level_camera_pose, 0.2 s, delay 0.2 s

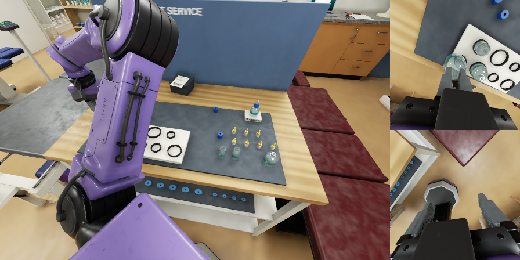R 456 358 -10, 0 100 0, 71 0 -71, 94. L -348 387 442, -1 100 0, 99 1 11, 16. Base. Head 41 48. Camera 570, 0 74 67, 100 0 0
R614590247500600500571500429094 L413597361499600500599501511016 B500500500 E500500

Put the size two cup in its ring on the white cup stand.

L439597365500600500600500506009
